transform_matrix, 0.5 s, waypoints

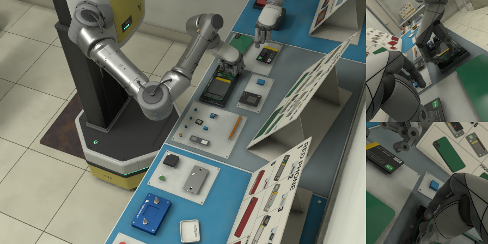R 579 -40 20, 2 5 -100, 100 -3 2, 0, tips 17 38 123, 19 61 122, 7 47 80, -11 44 71. L 642 97 62, 0 -21 -98, 0 98 -21, 28, tips 15 -20 122, 17 -82 124, 7 -47 81, -11 -43 72. Camera 1024 -1226 1292, -31 55 -78, 91 42 -7
right matrix: 0.033 0.999 0.021 0.579 0.998 -0.034 0.052 -0.040 0.053 0.019 -0.998 0.020; gripper: 0.000; thumb: 0.017 0.038 0.123; index: 0.019 0.061 0.122; middle: 0.007 0.047 0.080; ring: -0.011 0.044 0.071
left matrix: -1.000 -0.003 0.004 0.642 -0.003 0.978 -0.210 0.097 -0.003 -0.210 -0.978 0.062; gripper: 0.028; thumb: 0.015 -0.020 0.122; index: 0.017 -0.082 0.124; middle: 0.007 -0.047 0.081; ring: -0.011 -0.043 0.072

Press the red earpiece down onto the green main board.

right matrix: 0.033 0.999 0.017 0.577 0.998 -0.033 0.051 -0.041 0.052 0.016 -0.999 0.018; gripper: 0.004; thumb: 0.017 0.038 0.122; index: 0.017 0.068 0.127
left matrix: -1.000 -0.003 0.003 0.642 -0.003 0.978 -0.209 0.098 -0.003 -0.209 -0.978 0.062; ring: -0.011 -0.043 0.071
